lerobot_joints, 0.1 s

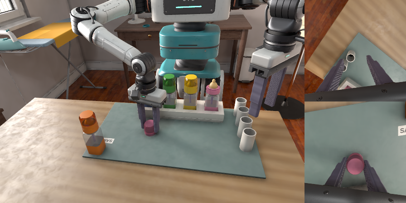R joints 87 27 -109 92 -94 70 -97, 467 -116 37, 0 0 -100, -29 -96 0, 45. L joints 107 36 -108 80 -75 85 -92, 540 230 211, 0 0 -100, 73 -68 0, 64. Torso joints 373. Base. Camera 1050 57 558, -80 -21 -56, -21 98 -7
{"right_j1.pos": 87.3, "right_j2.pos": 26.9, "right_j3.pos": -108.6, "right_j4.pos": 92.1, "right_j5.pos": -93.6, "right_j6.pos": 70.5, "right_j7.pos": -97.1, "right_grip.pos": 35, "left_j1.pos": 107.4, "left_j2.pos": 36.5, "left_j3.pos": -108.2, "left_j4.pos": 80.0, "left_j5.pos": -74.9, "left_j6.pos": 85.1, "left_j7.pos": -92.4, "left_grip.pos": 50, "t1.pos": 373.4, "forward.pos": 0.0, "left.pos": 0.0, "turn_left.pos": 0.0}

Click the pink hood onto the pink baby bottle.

{"right_j1.pos": 89.6, "right_j2.pos": 27.8, "right_j3.pos": -107.3, "right_j4.pos": 93.8, "right_j5.pos": -91.8, "right_j6.pos": 72.7, "right_j7.pos": -97.0, "right_grip.pos": 28, "left_j1.pos": 107.5, "left_j2.pos": 36.5, "left_j3.pos": -108.2, "left_j4.pos": 80.0, "left_j5.pos": -74.9, "left_j6.pos": 85.1, "left_j7.pos": -92.4, "left_grip.pos": 50, "t1.pos": 373.4, "forward.pos": 0.0, "left.pos": 0.0, "turn_left.pos": 0.0}
